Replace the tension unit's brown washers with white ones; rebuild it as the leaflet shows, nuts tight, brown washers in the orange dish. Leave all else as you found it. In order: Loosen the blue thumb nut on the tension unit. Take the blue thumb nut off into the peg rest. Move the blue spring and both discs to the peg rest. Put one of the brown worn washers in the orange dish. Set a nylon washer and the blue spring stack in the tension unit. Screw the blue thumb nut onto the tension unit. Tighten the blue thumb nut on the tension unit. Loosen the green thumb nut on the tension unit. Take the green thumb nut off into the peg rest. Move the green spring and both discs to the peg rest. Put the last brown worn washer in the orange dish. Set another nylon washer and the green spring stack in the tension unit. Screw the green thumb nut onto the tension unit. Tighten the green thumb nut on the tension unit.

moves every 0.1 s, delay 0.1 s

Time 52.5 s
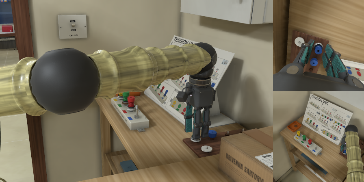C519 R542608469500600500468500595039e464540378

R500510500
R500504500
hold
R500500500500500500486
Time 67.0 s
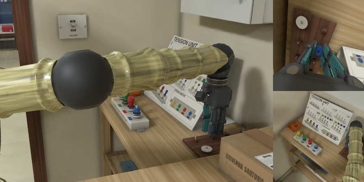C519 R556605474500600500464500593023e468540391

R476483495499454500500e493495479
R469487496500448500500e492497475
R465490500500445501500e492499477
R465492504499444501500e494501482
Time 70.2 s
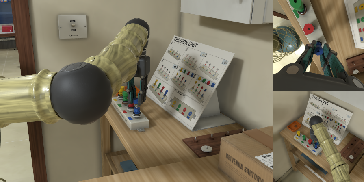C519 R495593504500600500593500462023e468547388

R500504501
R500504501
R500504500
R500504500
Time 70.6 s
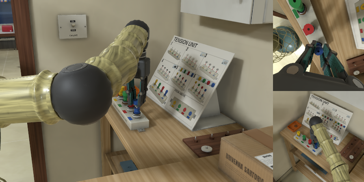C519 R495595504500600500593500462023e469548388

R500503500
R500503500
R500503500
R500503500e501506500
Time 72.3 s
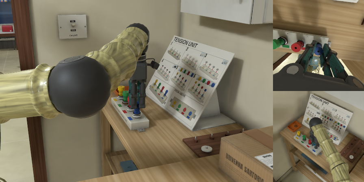C519 R495597504500600500498500400023e467542388

R499500501501552500500e497488500
R499500501501552500500e497489500
R499500501501552500500e497489499
R500499501501552500500
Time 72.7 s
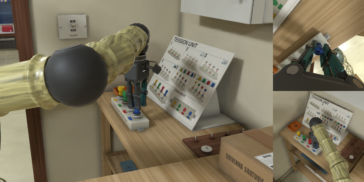C519 R495597504500600499427499431023e466537388

R500499501501552500500e496486500
R500499501501552500500e496488500
R500499501501552500500e496487500
R500499501501552500500e495485501
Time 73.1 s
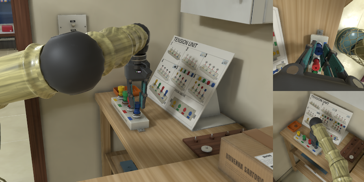C519 R496597504500600499400500503023e465530389

R500499501501552500500e495485501
R500499501501552500500e495485502
R500499501501552500500e494483503
R500499501501552500500e493481503
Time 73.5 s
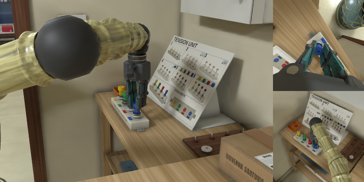C519 R496597504500600500432500573023e462523390

R500499501501552500500e494483504
R500499501501552500500
R500499501501552500500e492480506
R500499501501552500500e493482506
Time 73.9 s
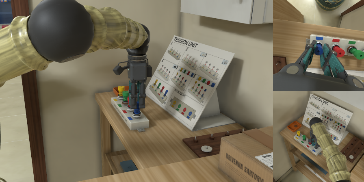C519 R496597504500600500504500600023e459515393

R500499501501552500500e492481507
R500499501500553500500e491479508
R500499501500554500500e490478509
R500499501500554500500e488476511
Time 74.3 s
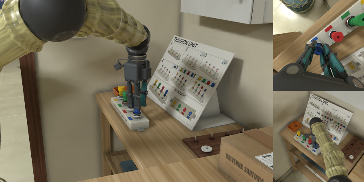C519 R496597504499600500581500559023e455506396

R500499501500554500500e487475513
R500499501500542500500
R500499501500527500500e493487507
R500499501500520500500
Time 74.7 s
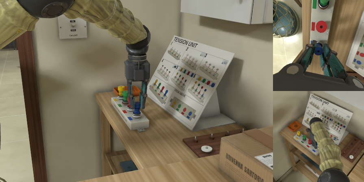C519 R496597504500600500600500504023e451497401

R500499501500518500500
R500499501500517500500
R499500502500517500500e480469525
R498500502500519500500e463448549
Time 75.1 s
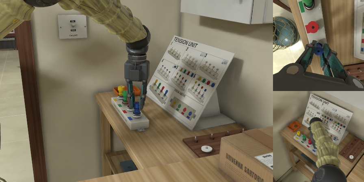C519 R496597504499600500597501476023e446489407

R498500502499521500500e454446562
R498500501499522500500e454455567
R499501501499522500500e456466567
R499501501498521500500e461476563
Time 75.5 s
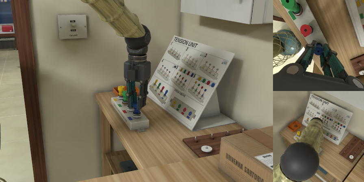C519 R496597504499600501584501446023e428470433

R499500501498514500500e475487542
hold
hold
R499500500500499499511e496499507
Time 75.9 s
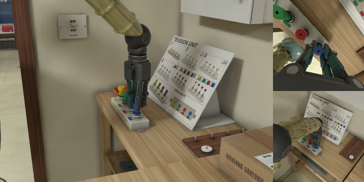C519 R496597504499600501574501433023e422467443

R499500500500496499500e494498509
R499500500499480500500e501500499
R500500500499463500500
R501500499500453500500
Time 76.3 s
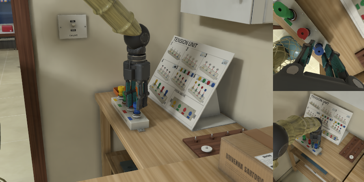C519 R495597505500600500586500450034e422467442

R500500500500448500500e523513462
R499500501500446500500
R500500500500446500500e524519463
R500499500500446500500
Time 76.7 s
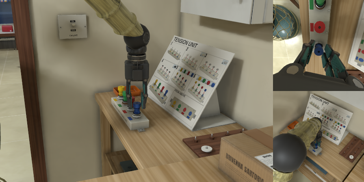C519 R496597504500600500597500526034e432474426

R500500500500446500500e524522466
R500500500500446500500
R500500500500445500500e522525471
R500500501500446500500
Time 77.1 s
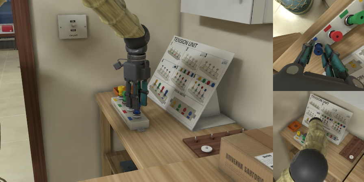C519 R496597504500600500536500593034e442484412

R500500500500446500500e519527476
R500500500500446500500
R500501500500445500500e517528480
R500500500500446500500
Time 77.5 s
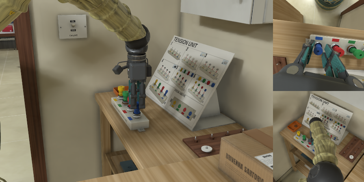C519 R496597504500600500466500594034e449495402

R500500501500446500500e515526485
R499500501500445500500e514526486
R499501500499445500500e513526488
R500500500500445499500
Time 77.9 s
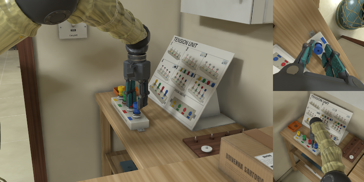C519 R495597504499600500404500528034e455506396

R500500501500446499500e510523490
R499500500500447500500
R500501500500447500500e509522493
R500500500500447500500e509522494
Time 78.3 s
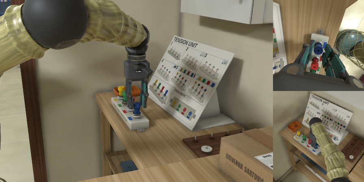C519 R495597504500600500409500459034e459516392

R500500500499448499500e508520495
R500500501500449499500
R499500501500448500500e506518496
R500500500499448500500
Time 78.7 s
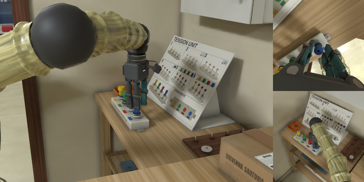C519 R495597504500600500466500406034e462524390

R500500500500448500500e506518497
R499500500500448500500e506519496
R500501499500448499500
R500500500500449499500e504515498
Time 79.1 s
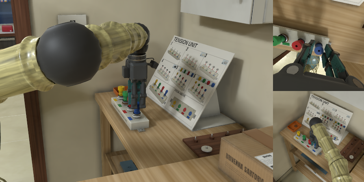C519 R495597504500600500543500410034e464531388

R500500501499451500500e505518498
R500501501499454500466e506522499
R500500500500468500500
R499500500
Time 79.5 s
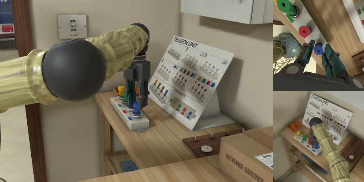C519 R496597504500600500591500459024e466538388

hold
R499500500500502500500e501503500
R499500500500517500500e500499500
R499500500500538500500e498491501
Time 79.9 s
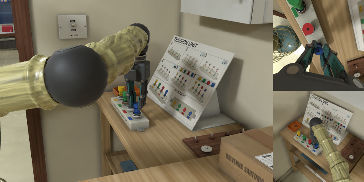C519 R495597504500600500592500460023e467539388

R499500500500550500500e497488501
R499500500500553500500
R499499500500553501500e496485502
R499499501501553501500
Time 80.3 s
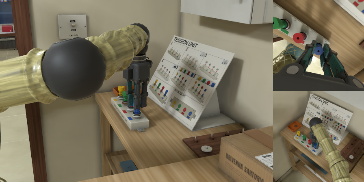C519 R496597504500600500542500409023e465533388

R499499501501553500500e495484502
R499499501501553500500e496486502
R499499500501552500500
R499499500501552501500e494483503
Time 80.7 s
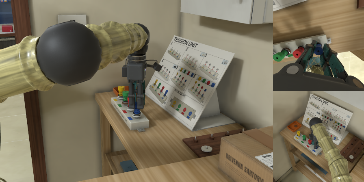C519 R496597504500600500465500406023e463525390

R499499501501552501500e494485503
R499499501501552500500e494483504
R499499501500553500500e494482505
R499499501500552500500
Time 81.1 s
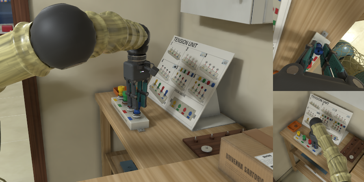C519 R496597504500600500409500459023e460518391

R499499501500552500500e492479507
R499499501500553500500
R499499501501554500500e490478508
R499499501501555500500e490479508
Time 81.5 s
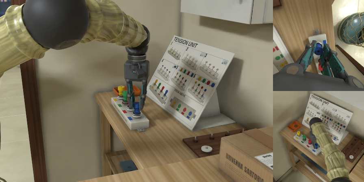C519 R496597504500600500411500546023e457509395

R500499501500555501500
R500499501500554501500e488476513
R499499501500555500500e488477512
R499499501500555500500
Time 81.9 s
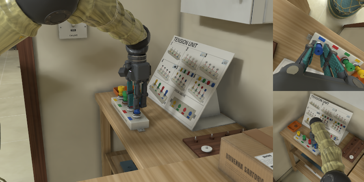C519 R496597504500600500465500594023e452499400

R499499501500554500500e485474517
R499499501500554500500
R499499501500555500500e482475521
R499499501500555500500
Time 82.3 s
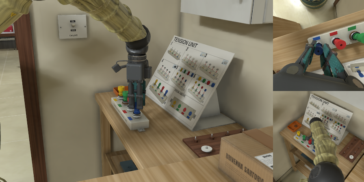C519 R496597504500600500545500589023e445487409

R499499501500554500500e480475525
R499499501500554500500
R499499501500555500500e479477530
R499499501500555500500
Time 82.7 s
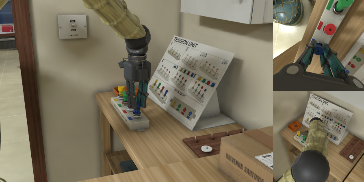C519 R496597504500600500596500527023e436477421

R499499501499552500500e478480533
R499499501499544500500
R499499500499537500500
R499500500499533500500e477487537
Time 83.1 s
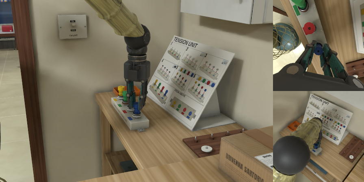C519 R496597504500600500590500456023e427470434

R499500500500523500500e477489537
R499500500499510500500
hold
hold
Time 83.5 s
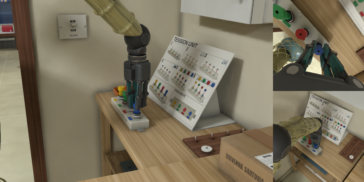C519 R496597504500600500574500433023e421467443

R499500500500499500511e498499505
R499500500500495500500e496498508
R499500500499479500500e502501498
R500499500500463500500
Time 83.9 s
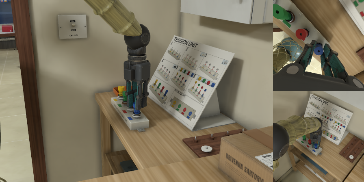C519 R496597504500600500578500438035e421467444

R501500500500453500500
R501500500500448500500e523513464
R499500501500446500500
R500500500500446500500e525518462
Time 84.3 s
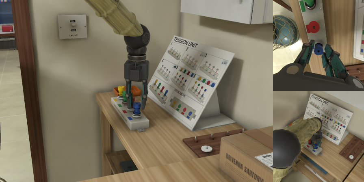C519 R496597505500600500600500506034e430472430

R500500500500446500500
R501500500500446500500e523523466
R500500501500445500500
R500500500500446500500e521525471
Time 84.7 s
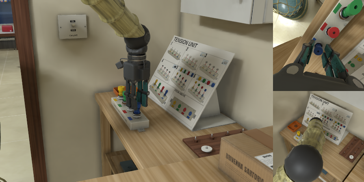C519 R496597504500600500563500577034e440481415

R500500500500446500500
R500500500500445500500e519526475
R499500500500446500500e518527477
R500500500500446500500
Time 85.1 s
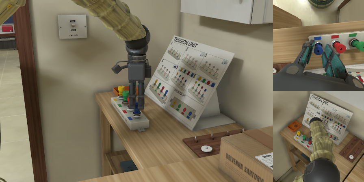C519 R496597504500600500486500599034e448492404

R500500500500445500500e516527483
R499500501500445500500e515527484
R500501500500446500500e513525486
R500501501500446499500e512525488
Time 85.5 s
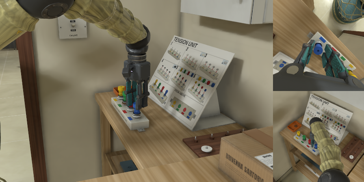C519 R496597504499600500412499547034e454504397

R500500501500446499500
R499500500499446500500e511523491
R499500500499446500500
R500501500500447500500e509522492
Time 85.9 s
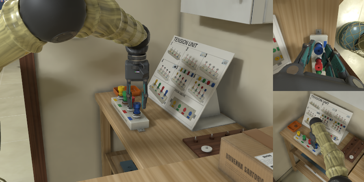C519 R495597504500600500403500477034e459513393

R500500500500448500500
R500500500500448500500e507520494
R499500501500448499500e507521494
R500501500500448499500
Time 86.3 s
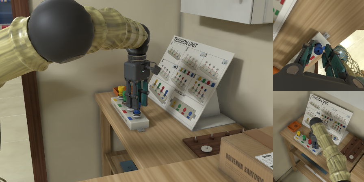C519 R495597504500600500457500410034e462522390

R500501500500448500500e506517496
R500500500499448500500e507520497
R500501500499448500500
R500500500500448500500e504515497
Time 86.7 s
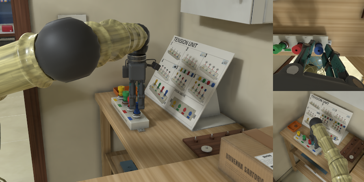C519 R495597504500600500524500403034e464530389

R499499501500449500500e504515497
R500501500500451499500e505518498
R500501500500454499466e506523498
R500500500500469500500
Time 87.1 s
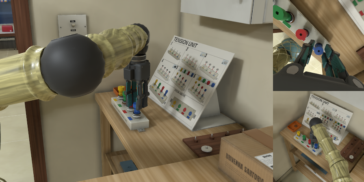C519 R495598504500600500584500446034e466538387

R500500500500487500500
R499500501500498500500
R499500501500502500500
R499500501500517500500e500498502
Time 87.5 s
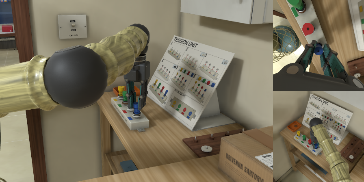C519 R495598504500600501593500463024e467539387

R499500501500538500500
R499500501500549501500e497487502
R499500501500552501500e497488502
R500500501500552501500e497488502
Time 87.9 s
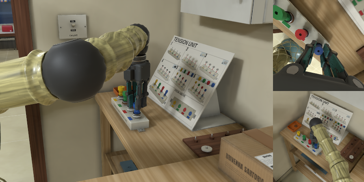C519 R495598504500600500550500414024e465534388

R500499501500552500500e496486502
R500499501501552500500
R500499500501552500500e495484502
R500499500500552500500e496486502
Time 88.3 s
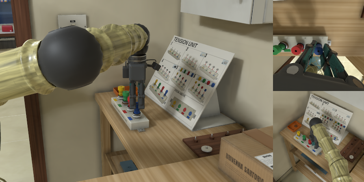C519 R495598504500600500474500403024e464528389

R500499501501553500500
R500499501501552500500e494482503
R500499501501552500500e494484504
R500499501500552500500
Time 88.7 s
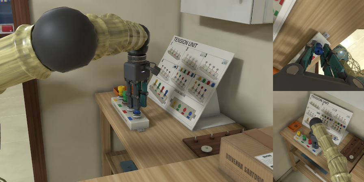C519 R496598504500600500418500442024e461520391

R500499501500552500500e493481505
R500499501500552500500
R500499500500552500500e492480507
R500499501500552500500
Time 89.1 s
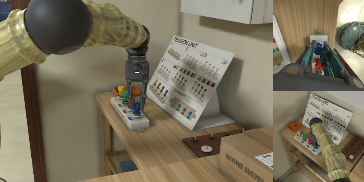C519 R496598504500600500404500527024e458511394

R500499501501552500500e490479508
R499499501501552500500
R500499501500552500500e489478511
R499499501500552500500
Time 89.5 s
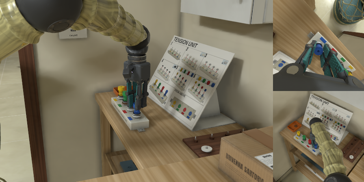C519 R496598504500600500443500582024e453502399

R500499501500552500500e487477514
R499499501500552500500
R499499501501552500500e485476517
R499499501501552500500
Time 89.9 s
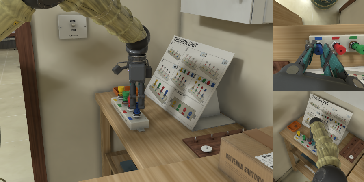C519 R496597504500600500519500598024e447491406

R499499501500552500500e484477520
R499499501500552500500
R499499501500552500500e481476525
R499499501500552500500
